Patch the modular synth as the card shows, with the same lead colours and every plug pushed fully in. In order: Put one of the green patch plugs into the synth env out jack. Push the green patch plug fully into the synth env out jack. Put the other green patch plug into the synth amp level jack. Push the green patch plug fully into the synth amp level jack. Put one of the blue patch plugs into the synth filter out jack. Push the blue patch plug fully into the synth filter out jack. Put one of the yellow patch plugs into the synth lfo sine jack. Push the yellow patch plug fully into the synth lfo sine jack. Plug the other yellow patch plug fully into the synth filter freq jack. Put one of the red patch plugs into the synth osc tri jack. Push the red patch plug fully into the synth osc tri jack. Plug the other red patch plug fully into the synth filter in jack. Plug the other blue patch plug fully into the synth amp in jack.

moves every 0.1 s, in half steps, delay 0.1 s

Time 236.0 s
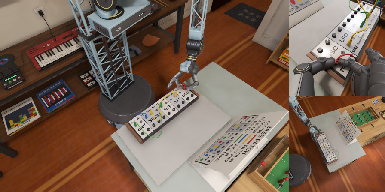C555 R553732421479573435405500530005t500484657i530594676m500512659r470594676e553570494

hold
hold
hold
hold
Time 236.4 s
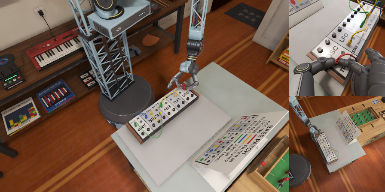C555 R553732421479573435405500530005t500484657i530594676m500512659r470594676e553570494

R496502501t500515491m500476485
R495502503t500507496m500488494
R494500505t500500499m500499500
Rt500499500m500501500
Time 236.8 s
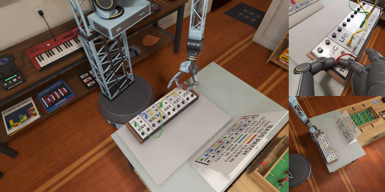C555 R552732421479573435405500530005t500483657i530594676m500512659r470594676e553570494

R496500501
Rt500500499m500501500
Rt500499500i500502499m500502500r500502499
R498496501t500495500i500507497m500507500r500507497
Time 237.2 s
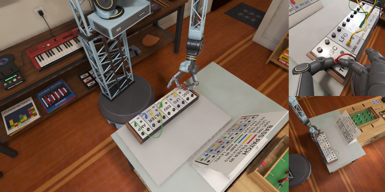C555 R552732421479573435405500530009t500481657i530594676m500514660r470594676e553570494

R502480509t500491501i500518490m500509500r500515492
R506458516t500491501i500520488r500522488
R507436519t500496500i500518488r500519488
R503418518t500500499i500513491m500502500r500514490
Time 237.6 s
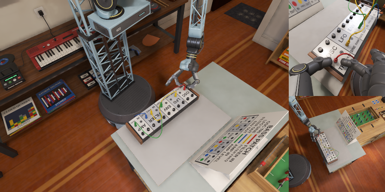C555 R553726424479573435405500530026t500473658i530613666m500522660r470614666e549563495

R498406512505502497500t500502500i500509493r500505496
R495398509511504497500r500508493
R494400507518508495500r500504496e409396469
R495406503523512492500e400402458
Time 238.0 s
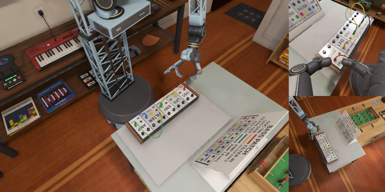C555 R552707426480576439405500532026t500474658i530623658m500523660r470623658e534542492

R497424503527512487500i500501499r500501499
R495448496529514481500
R488468490526512474500
R487480488522512467500
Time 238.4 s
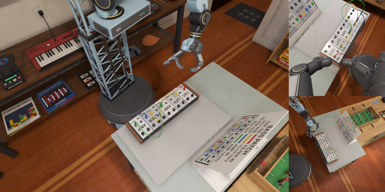C555 R551693427484588455408504540026t500474658i530624657m500523660r470625657e515528482

R483484489517512463500
R481488486513514462500
R480490484513514464500
R480492484511516464500
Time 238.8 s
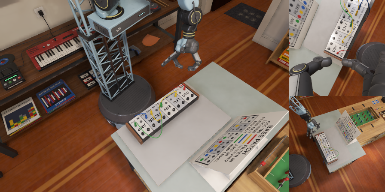C555 R548690424504594465415521549026t500474658i530624657m500523660r470625657e504521480

R479494481510518466500
R479496485512520468500
R479498487515520471500
R474504490520520475500e479498465
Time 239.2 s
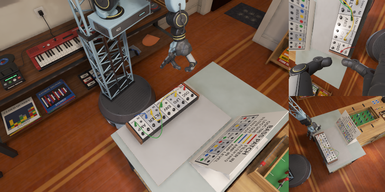C555 R544689421522593471429535561026t500474658i530624657m500523660r470625657e503520483

R465518500525520480500e481504451
R457536517529518486500e487512438
R447552530533516489500
R439564538537514488500
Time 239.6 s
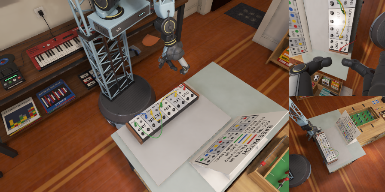C555 R537694423531594484444532576026t500474658i530624657m500523660r470625657e500522471

R433576543537512488500
R434582545536510490500
R438586546532508491500
R441586543530506490500
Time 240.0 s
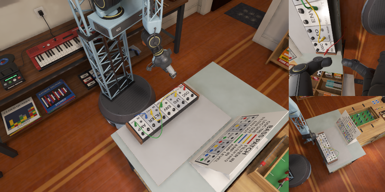C555 R525709432538593504453515587026t500474658i530624657m500523660r470625657e504535451

R445586536526506489500
R454586528524508490500
R462588524519508491500
R471590514513508491500
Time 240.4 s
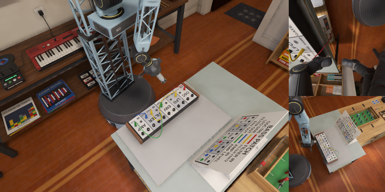C555 R514727440545588518458503591026t500474658i530624657m500523660r470625657e507556429

R480594504509512490500
R487596496505514491500
R492600493502514492500
R492604493502512494500
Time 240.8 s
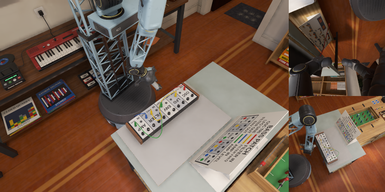C555 R511746440552583519466500594026t500474658i530624657m500523660r470625657e507582414

R494608492502512494500
R494610492502512494500
R497610491499512496500
R497610491499512496500
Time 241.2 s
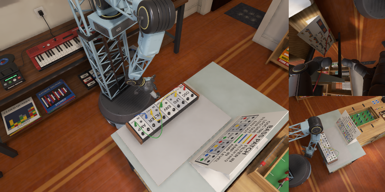C555 R510769439557581516473499596026t500474658i530624657m500523660r470625657e506609405

R497610491499512496500
R498610493501512496500
R500608492501512496500e470614487
R505606491500514494500
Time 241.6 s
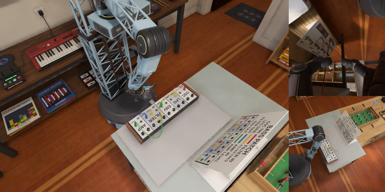C555 R510791437561578512481499598026t500474658i530624657m500523660r470625657e501633401

R507604490500516494500
R516596490500518492500
R522582490498518491500
R526564489498516491500
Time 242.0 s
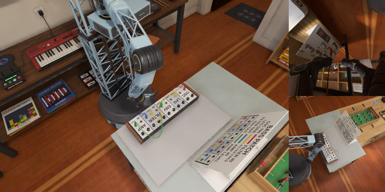C555 R512812434566575506492499600026t500474658i530624657m500523660r470625657e495655402

R526546491500512494500
R521534492499510496500e480536503
R514522496499508496500e483526501
R507514498
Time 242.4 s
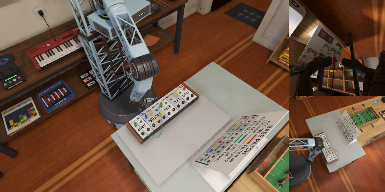C555 R517821433570571500500500600026t500474658i530624657m500523660r470625657e491663403

hold
hold
hold
hold
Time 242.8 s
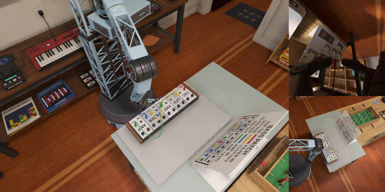C555 R518822432571571499502500600026t500474658i530624657m500523660r470625657e491664403

R519500499
R539500497
R547498495
R542498498
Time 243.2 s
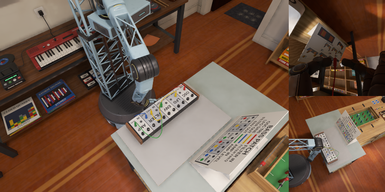C555 R524822432571571499502500600026t500474658i530624657m500523660r470625657e494663404

R534500498
R527500500
R519498499
R510498501
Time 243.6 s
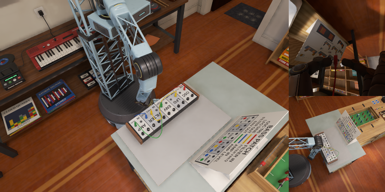C555 R529822432570571499502500600026t500474658i530624657m500523660r470625657e497662405

R504500499
hold
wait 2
Rt500503500m500497500
Rt500505500m500495500
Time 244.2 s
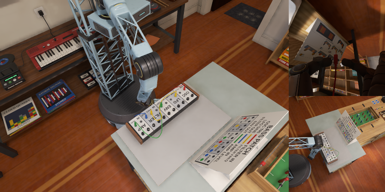C555 R530822431571571499502500600025t500475658i530624657m500523660r470625657e497662405

hold
Rt500504500m500495500
Rt500503500m500495500
Rt500503500m500495500
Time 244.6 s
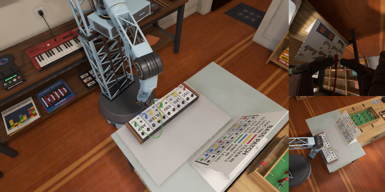C555 R530822431571571499502500600014t500480658i530624657m500517660r470625657e497662405

Rt500504500m500495500
Rt500504499m500495500
Rt500500499m500499499
Rt500505496i500497503m500490494r500497503
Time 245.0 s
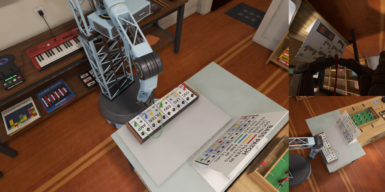C555 R530822431571571499502500600008t500482658i530624657m500514661r470625657e497662405

Rt500512492i500493506m500480486r500493506
Rt500516490i500493506m500474482r500493506
Ri500492506m500476484r500492506
Rt500517491i500492506m500475484r500492506
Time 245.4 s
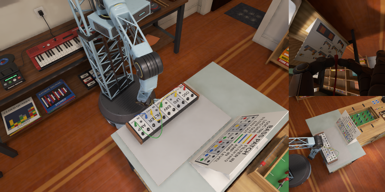C555 R530822431571571499502500600005t500483657i530617663m500511659r470617663e497662405

Ri500492506r500492506
Ri500492505r500492505
Rt500516490i500492505m500474482r500492505
R491488508499500502500i500493504r500493504
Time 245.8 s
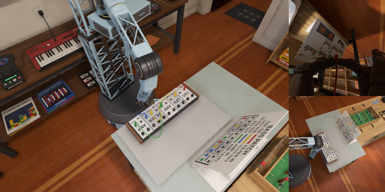C555 R530822431571571499502500600005t500484657i530607670m500512659r470607670e497662405

R477468522500498506500i500493504r500492504e505466491
R461444532500494508500
R454424536501490511500i500495502r500494503
R455408531501488511500i500496502r500494503
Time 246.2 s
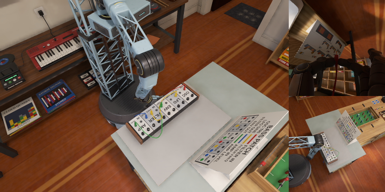C555 R523812437567575501498500600005t500484657i530600674m500512659r470599674e500652404

R463396518500488508500e521396492
R471392508500486506500i500496502e513388491
R477390501500486506500e511384497
R481390501501486504500
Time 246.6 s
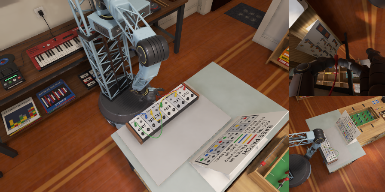C555 R516791440562578506489500599005t500484657i530596676m500512659r470595676e504630402

R483388501501484504500
R480388498501484502500e496376507
R483388495499486502500e488376511
R481390494499488502500
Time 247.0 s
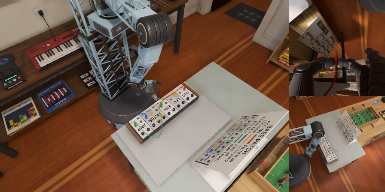C555 R512768440559580512480500598005t500484657i530595677m500512659r470595676e504606404

R483388493499488502500
R484388491501488502500t500517490m500473482
R484388489502490501500
R486390485
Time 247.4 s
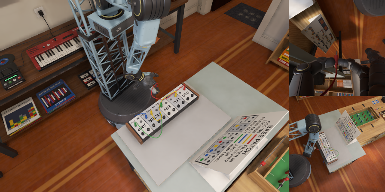C555 R509746439556581516472500596005t500484657i530595677m500512659r470595676e500579410

R490392476
R500396465501498498500
R513402450
R523410438
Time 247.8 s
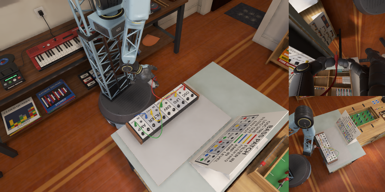C555 R508724432557581517471500596005t500484657i530595677m500512659r470595676e492555420

R531416432501500496500
R534422429502500494500
R534426422502500494500
R530428419502500494500
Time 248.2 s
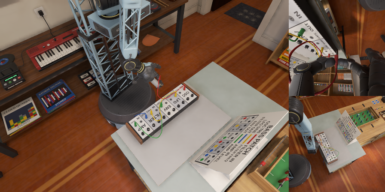C555 R514708418559579518471500596005t500484657i530595677m500512659r470595676e486541430

R525430416502500494500
R502440415502502492500
R469454416505506491500
R439470419505512491500
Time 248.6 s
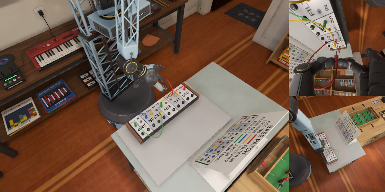C555 R515695401562576518473499596005t500484657i530595677m500512660r470595676e481536433

R428480420505518489500
R448512436505516491500
R485560458
R515596479
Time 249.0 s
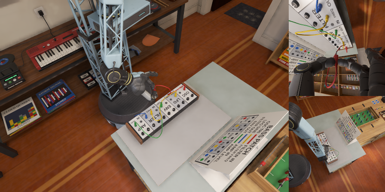C555 R505697388567572515482497598005t500484657i530595677m500512660r470595676e475543423

R522606490
R512594495
R505578497
R502562499
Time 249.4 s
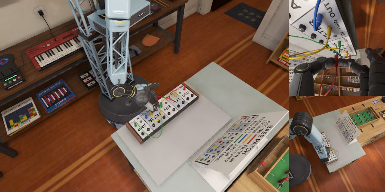C555 R508717386568572515481497598005t500484657i530595677m500512660r470595676e478559412

R502546501
R499532502
R499520502
R500510500
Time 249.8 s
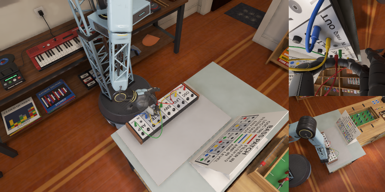C555 R508724386568572515481497598005t500484657i530595677m500512660r470595676e478565408

R500504500
R500502500
hold
hold
hold
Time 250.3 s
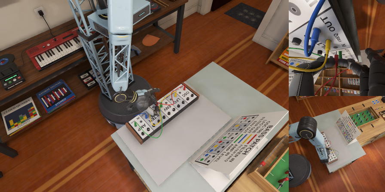C555 R508725386567572515482497598005t500484657i530595677m500512660r470595676e478565408

R499506498501500502500
R495512494
R497512495
R499510498
R500508500
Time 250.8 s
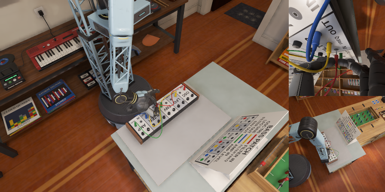C555 R507727385567573515481496598005t500484657i530595677m500512660r470595676e479567407

R500510500
R500512500
R500514500
R500510500
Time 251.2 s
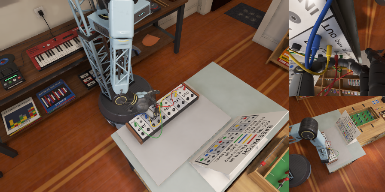C555 R507729385567573515481497598005t500484657i530595677m500512660r470595676e479569406

hold
hold
R500506500
R500510500
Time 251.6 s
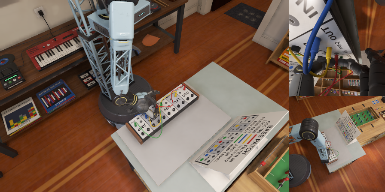C555 R507730385567573515482497598005t500484657i530595677m500512659r470595676e479570405

R500514500
R500514500
R500514500
R502514501
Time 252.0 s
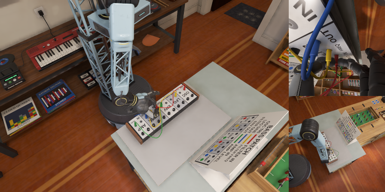C555 R507731385567573515481497598005t500484657i530595677m500512659r470595676e479571405

R502518501
R502522501
hold
R499520502
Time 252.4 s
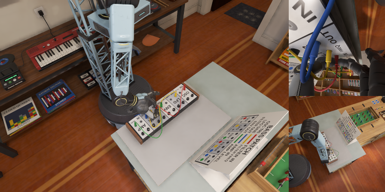C555 R507732385567573515481497598005t500484657i530595677m500513659r470595676e479572404

R499512502
R499504502
hold
hold
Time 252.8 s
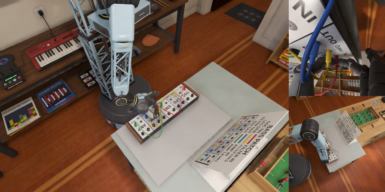C555 R507732385567573515482497598005t500484657i530595677m500512659r470595676e479571405

R502504501
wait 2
Rt500517490
Rt500512493i500506496m500479487r500506497
Rt500501499i500517491m500496496r500517491
Rt500491502i500521487m500509500r500522486
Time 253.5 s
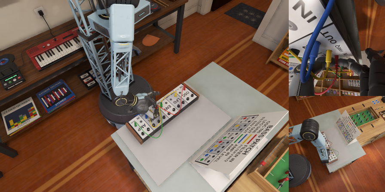C555 R507732385567573515482497598005t500484657i530598675m500512659r470598675e479571405

Rt500490502i500520487m500512501r500521486
Rt500489502i500514489m500512502r500514489
Rt500495500i500509492m500506501r500509493
Rm500501500
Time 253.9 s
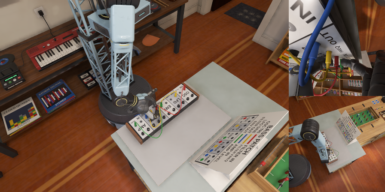C555 R507732385567573515482497598026t500474659i530621660m500524660r470621660e479572404

Rt500501499i500505496r500505496
Ri500505496r500503497
R499498502r500501499
Ri500503497
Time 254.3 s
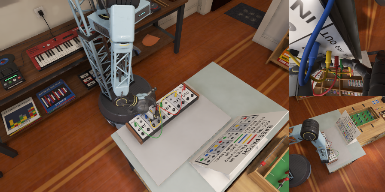C555 R507732385567573515482497598026t500474657i530623659m500524660r470625657e479572404

R500496500
hold
R498496499
R492482500
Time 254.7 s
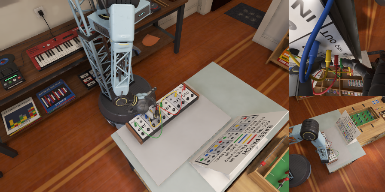C555 R507732385567573515482497598026t500474657i530625657m500524660r470625657e479571405

R484462497
R480438496
R482422497
R490406499
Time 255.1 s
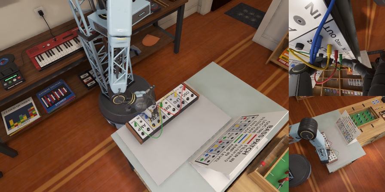C555 R504723384567573515482497598026t500474657i530625657m500524660r470625657e477561409

R496396499
R500390500
R496394501499500502500
R457428504498506508500
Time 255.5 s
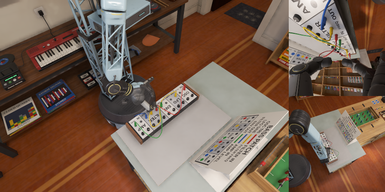C555 R503701384566573514482497598026t500474657i530625657m500524660r470625657e475544422

R417468506494514513500
R389496509495520515500
R386504512495520515500
R392524518498518514500
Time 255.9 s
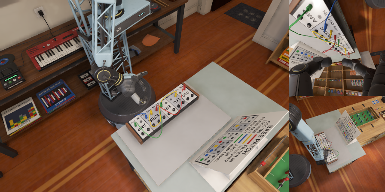C555 R486695386561579505493499600026t500474657i530625657m500524660r470625657e469536428

R404548521499516510500
R417574521500514508500
R425586519500512506500
R436596518500512506500
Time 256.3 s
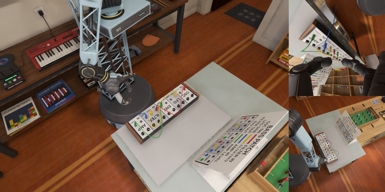C555 R467706390556583498504500600026t500474657i530625657m500524660r470625657e462544419

R445600517501512504500
R454606513501512504500
R463608512501512504500
R473610507499512502500
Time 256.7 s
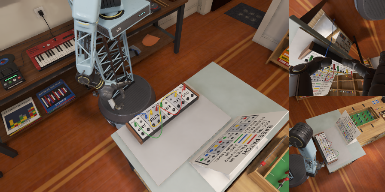C555 R456727393553584494512500599026t500474657i530625657m500524660r470625657e456562404

R484612504499512502500
R489614501500512500500
R494614500499512498500
R496612499497512497500
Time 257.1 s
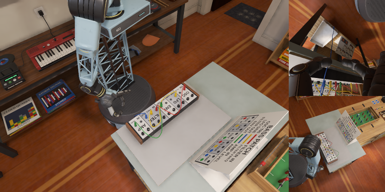C555 R453750393553584490520499598026t500474657i530625657m500524660r470625657e451585393

R496612499497510495500
R498612499497508495500
R496612501497508495500
R496610501498510493500
